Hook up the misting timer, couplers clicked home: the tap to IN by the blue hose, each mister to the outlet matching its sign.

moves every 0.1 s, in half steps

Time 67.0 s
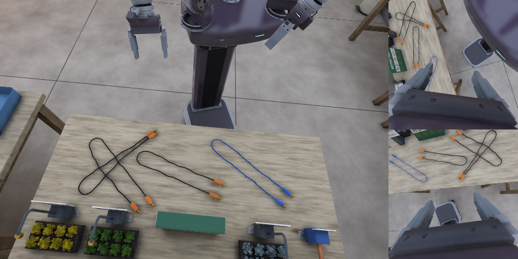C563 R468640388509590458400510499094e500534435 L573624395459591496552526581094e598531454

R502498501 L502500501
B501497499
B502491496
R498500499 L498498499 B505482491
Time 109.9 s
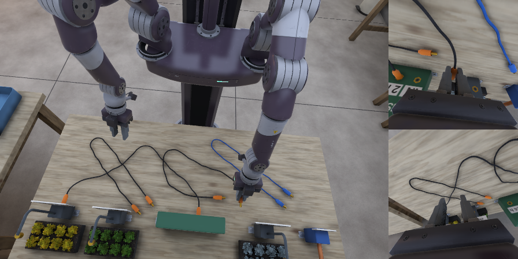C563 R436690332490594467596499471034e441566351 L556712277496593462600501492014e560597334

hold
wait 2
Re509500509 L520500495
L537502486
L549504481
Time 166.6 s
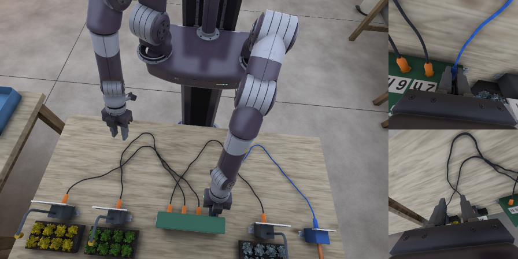C563 R436690332490594467596500471034e455571373 L529714262496592462600501492014e543603323

hold
hold
hold
hold
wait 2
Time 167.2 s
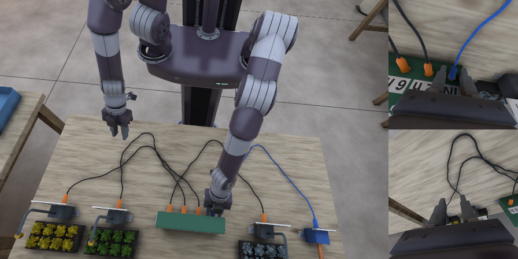C563 R436690332490594467596500471034e455571373 L529714262496592462600501492034e543603322

hold
L500496502
hold
L500498502
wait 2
R502498502500500500540 L503480512
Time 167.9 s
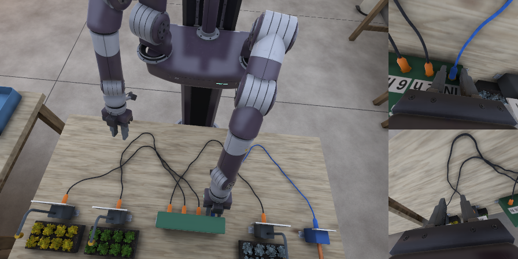C563 R436690332490594467596500471034e455571373 L529714262496592462600501492034e542603322

R502498502500500500540 L503460522
R500498504500500500539 L504446536
L505440552
L506436572
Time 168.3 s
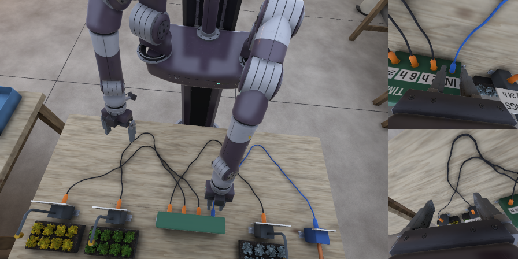C563 R436690332490594467596500471094e455571373 L529704269496592462600501492034e544593329

L507436586500500500540
L507442584500500500540
L509452576502500500540
R502498500 L508464560502500500520
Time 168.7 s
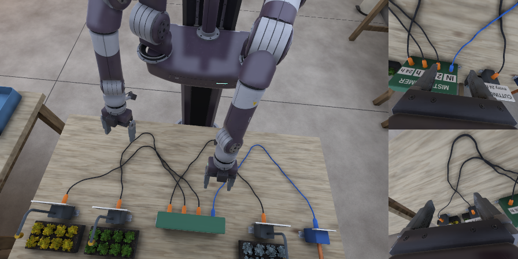C563 R436690332490594467596500471094e455571373 L530691286496592461600501492082e547581345

L505474544
L503486524
L503494510
hold
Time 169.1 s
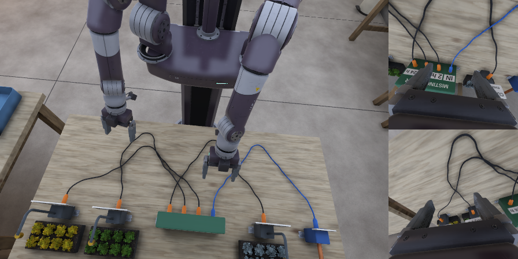C563 R436690332490594467596500471094e455571373 L531688291496592461600501492094e548578351

L500500502
hold
hold
hold
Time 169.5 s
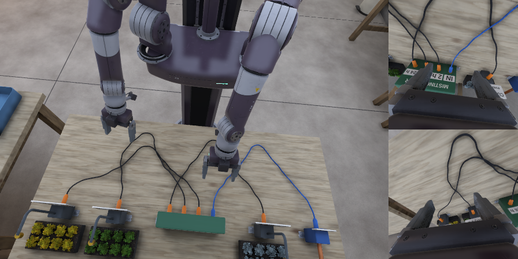C563 R436690332490594467596500471094e455571373 L531688291496592462600501492094e548577350

hold
hold
R502498502
hold
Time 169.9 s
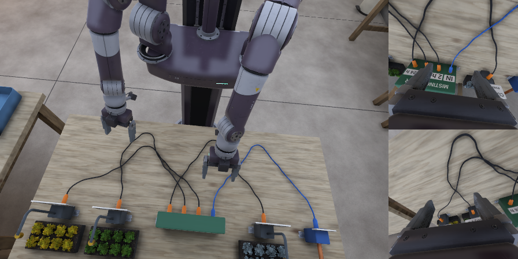C563 R436690332490594467596500471094e455571373 L531688291496592462600501492094e548577350

hold
hold
hold
hold
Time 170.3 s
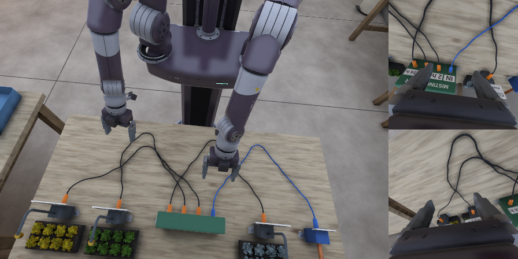C563 R436690332490594467596500471094e455571373 L531688291496592462600501492094e548577350

done
